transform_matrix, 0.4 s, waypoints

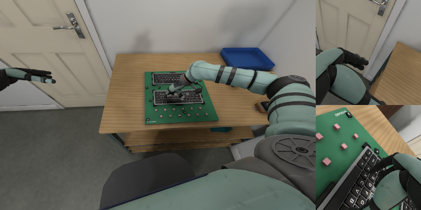R 463 -216 858, -1 -7 -100, 22 97 -7, 47, tips 13 0 102, 12 82 103, 5 37 62. L 465 240 1102, 27 -78 -57, -79 -52 33, 81, tips 13 10 103, 18 -89 104, 3 -89 105. Camera 128 -19 1359, 51 -16 -84, -26 -97 3
right matrix: -0.975 0.224 -0.006 0.463 0.224 0.972 -0.066 -0.216 -0.009 -0.066 -0.998 0.858; gripper: 0.047; thumb: 0.013 0.000 0.102; index: 0.012 0.082 0.103; middle: 0.005 0.037 0.062
left matrix: 0.546 -0.792 0.273 0.465 -0.361 -0.516 -0.777 0.240 0.756 0.326 -0.568 1.102; gripper: 0.081; thumb: 0.013 0.010 0.103; index: 0.018 -0.089 0.104; middle: 0.003 -0.089 0.105

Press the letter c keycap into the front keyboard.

right matrix: -0.974 0.225 -0.021 0.461 0.225 0.967 -0.121 -0.233 -0.007 -0.122 -0.992 0.866; gripper: 0.046; thumb: 0.013 -0.002 0.103; index: 0.012 0.081 0.104
left matrix: 0.546 -0.792 0.273 0.465 -0.361 -0.516 -0.777 0.240 0.756 0.326 -0.568 1.103
